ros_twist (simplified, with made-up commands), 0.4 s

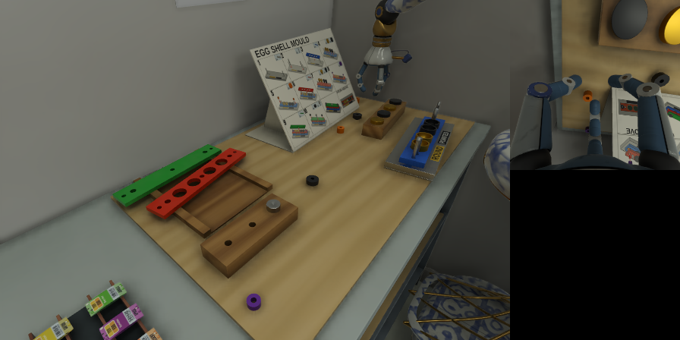R 627 -207 73, 1 0 -100, 31 95 1, 46, tips 0 -31 147, 27 16 146, -26 15 147. Base. Camera 203 824 425, 60 -58 -55, -72 -70 -5

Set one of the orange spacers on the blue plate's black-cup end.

twist: {linear: {x: 0.123, y: -0.016, z: -0.014}, angular: {x: -0.01, y: -0.01, z: -0.03}}
gripper: {position: 0.046}
thumb: {thumb_x: 0.000, thumb_y: 0.000, thumb_z: 0.000}
index: {index_x: 0.000, index_y: 0.000, index_z: 0.000}
middle: {middle_x: 0.000, middle_y: 0.000, middle_z: 0.000}
cmd_vel: {linear: {x: 0.000, y: 0.000}, angular: {z: 0.000}}
